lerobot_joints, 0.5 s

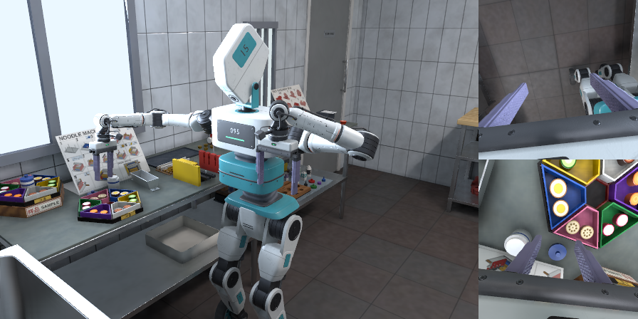R joints 55 82 -46 84 -94 92 -104, 435 -556 963, 12 3 -99, 96 25 12, 68. L joints 123 76 -90 126 117 -111 55, 300 319 1106, 0 0 -100, 0 -100 0, 128. Torso joints 373. Base. Camera 1336 1031 1626, -72 -61 -32, -65 76 0
{"right_j1.pos": 55.2, "right_j2.pos": 81.6, "right_j3.pos": -46.0, "right_j4.pos": 84.5, "right_j5.pos": -94.4, "right_j6.pos": 92.0, "right_j7.pos": -103.9, "right_grip.pos": 53, "left_j1.pos": 123.4, "left_j2.pos": 76.1, "left_j3.pos": -89.7, "left_j4.pos": 126.4, "left_j5.pos": 117.2, "left_j6.pos": -110.9, "left_j7.pos": 55.4, "left_grip.pos": 100, "t1.pos": 373.1, "forward.pos": 0.0, "left.pos": 0.0, "turn_left.pos": 0.0}

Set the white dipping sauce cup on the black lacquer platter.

{"right_j1.pos": 50.3, "right_j2.pos": 91.5, "right_j3.pos": -48.4, "right_j4.pos": 83.8, "right_j5.pos": -88.9, "right_j6.pos": 91.9, "right_j7.pos": -111.4, "right_grip.pos": 53, "left_j1.pos": 123.4, "left_j2.pos": 76.1, "left_j3.pos": -89.7, "left_j4.pos": 126.4, "left_j5.pos": 117.1, "left_j6.pos": -110.9, "left_j7.pos": 55.4, "left_grip.pos": 100, "t1.pos": 373.1, "forward.pos": 0.0, "left.pos": 0.0, "turn_left.pos": 0.0}
